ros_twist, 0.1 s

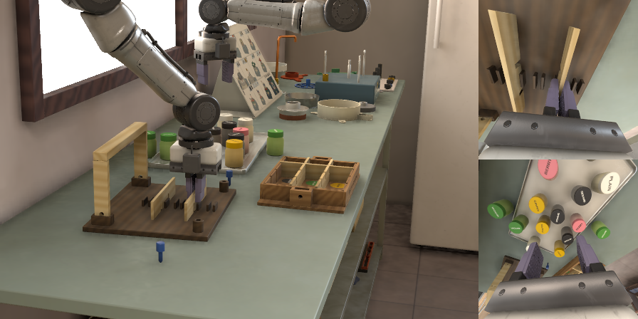R 280 -160 198, 0 0 -100, -47 -88 0, 59. L 55 255 42, 0 0 -100, -93 -36 0, 5. Base. Camera -806 1523 539, 50 -83 -27, -85 -52 2

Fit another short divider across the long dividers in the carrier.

right_twist: {linear: {x: 0.000, y: 0.000, z: 0.000}, angular: {x: 0.00, y: 0.00, z: 0.00}}
right_gripper: {position: 0.059}
left_twist: {linear: {x: -0.005, y: -0.026, z: 0.088}, angular: {x: 0.00, y: 0.00, z: 0.09}}
left_gripper: {position: 0.000}
cmd_vel: {linear: {x: 0.000, y: 0.000}, angular: {z: 0.00}}
